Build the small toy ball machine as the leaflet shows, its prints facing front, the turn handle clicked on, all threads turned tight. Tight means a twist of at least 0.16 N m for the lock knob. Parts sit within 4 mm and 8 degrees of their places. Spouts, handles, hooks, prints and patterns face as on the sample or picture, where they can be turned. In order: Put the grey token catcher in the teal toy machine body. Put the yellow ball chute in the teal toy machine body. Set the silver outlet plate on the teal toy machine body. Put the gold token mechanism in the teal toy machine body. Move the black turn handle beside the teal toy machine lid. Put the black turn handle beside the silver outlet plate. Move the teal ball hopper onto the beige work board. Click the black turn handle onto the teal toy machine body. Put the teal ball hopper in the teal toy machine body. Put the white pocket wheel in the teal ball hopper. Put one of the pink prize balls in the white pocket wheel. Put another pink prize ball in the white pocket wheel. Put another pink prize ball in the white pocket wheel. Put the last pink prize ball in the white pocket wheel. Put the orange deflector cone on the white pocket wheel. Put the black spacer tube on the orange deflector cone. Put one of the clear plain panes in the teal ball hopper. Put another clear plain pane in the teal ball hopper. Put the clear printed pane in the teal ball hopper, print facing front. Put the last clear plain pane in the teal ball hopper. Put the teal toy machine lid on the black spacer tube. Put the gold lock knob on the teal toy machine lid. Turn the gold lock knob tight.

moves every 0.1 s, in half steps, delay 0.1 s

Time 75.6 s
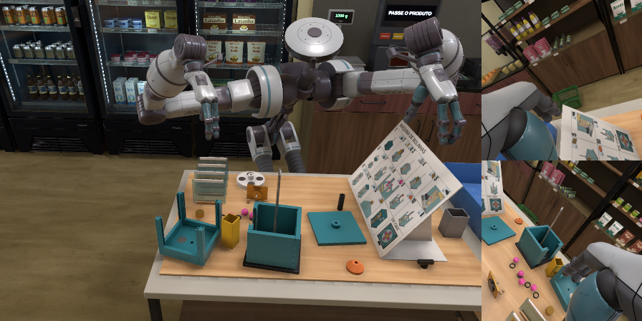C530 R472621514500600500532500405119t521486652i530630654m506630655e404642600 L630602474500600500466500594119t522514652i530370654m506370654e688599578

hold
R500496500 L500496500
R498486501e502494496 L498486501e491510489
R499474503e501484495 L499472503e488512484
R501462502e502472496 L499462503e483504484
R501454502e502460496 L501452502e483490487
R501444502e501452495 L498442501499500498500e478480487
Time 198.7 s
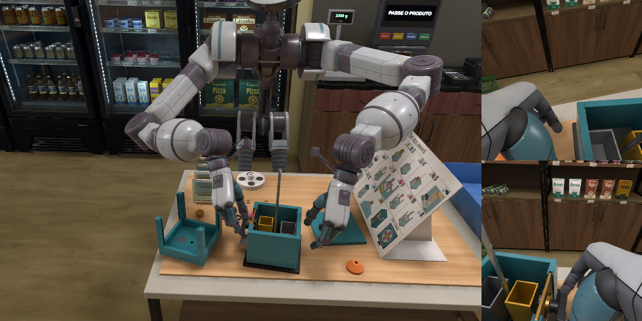C530 R503668447547588492473505404026t515526653i522590654m509556579e407649559 L552666438462590519496477597035t522480653i521404655m509445593e651585536

R498500501t505492500i499508500m500498509 L492496540486532504500
R492500502501500502500t505495500i500504500m500498509 L491498531489526505500
R486498504500500504500t504499501m500499509 L490498525491520505500
R481498507501500506500m500500506 L492498517493514504500
R481498514501500506500t501501500i500499500 L495500510497508502500e506498506
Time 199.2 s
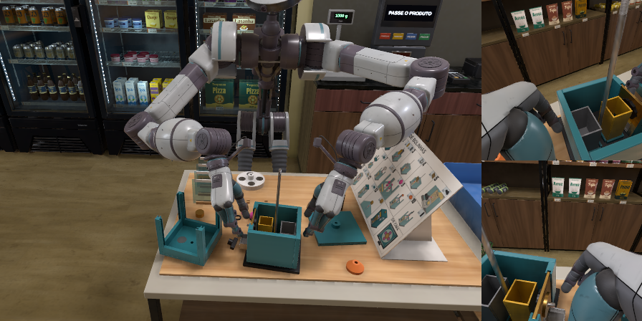C530 R501668448546589492473505404035t520519653i522596655m509554588e406648559 L551665446464592518518488598035t521480653i521404655m509445593e656587540

R487498522501500506500t501501500
R497498525501500506500m500500501
R504502530502500508500 L501502502
R508500528501500506500
R506498522501500506500
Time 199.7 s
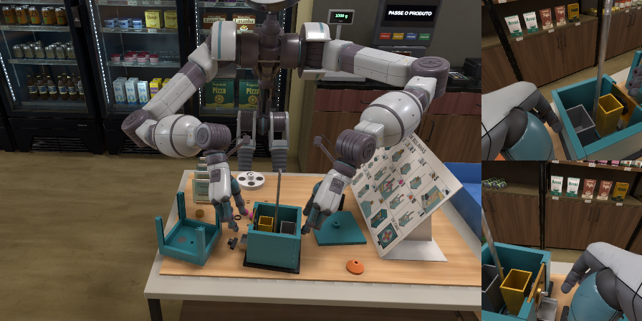C530 R499668453540591493472505404034t521521653i522595655m509554593e403647561 L550665448464592518521490597035t521480653i521404655m509445593e657587541

R504500518
hold
R500502504501500502500
hold
hold
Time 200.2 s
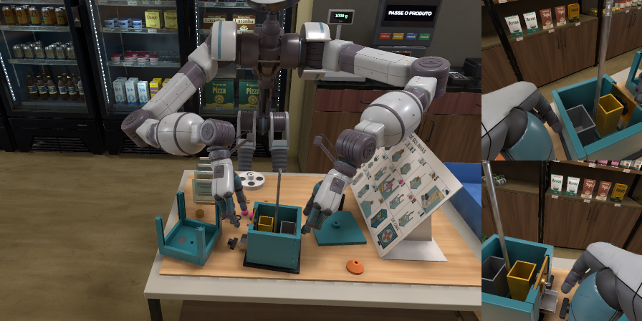C530 R500668457538592493472504404034t521521653i522595655m509554593e403647561 L550665448464592518521490597035t521480653i521404655m509445593e657587541

hold
Rt500496501i501505501m499500505
Rt500486502i504514502m499503525
Rt500475501i507526501m498528551
Rt501474499i507528498m500567554
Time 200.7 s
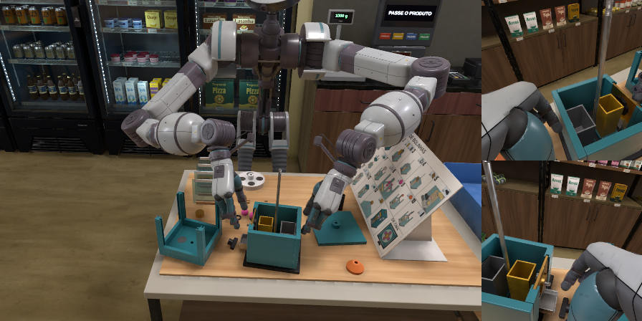C530 R500668457537593493472504404057t521507655i525610657m507558620e403647561 L550665448464592518521490597035t521480653i521404655m509445593e657587541

Rt500479496i508519497m501564534
Rt500489497m503547511
Ri504503499m502521500
hold
hold
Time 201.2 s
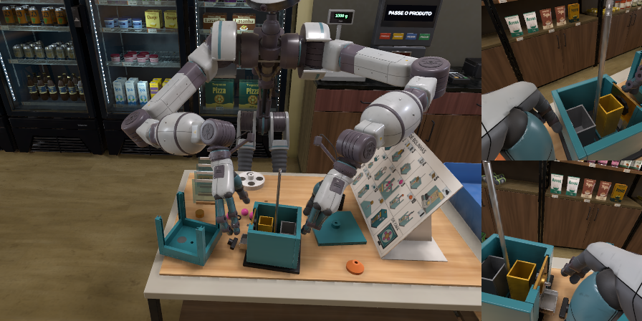C530 R500668457537593493472504404119t521486652i534628654m509629655e403647561 L550665448464592518521490597035t521480653i521404655m509445593e657587541

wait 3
Ri500503499
hold
hold
R500478500501498502500t500508501i500497500m500497500e497484488 L512498516499502498500
R499456498504498502500t500512502i500492501m500493500e499472479 L527494533497504495500
R497434495507500503500t500514501i500490500m500490500e504464472 L544490553494504490500
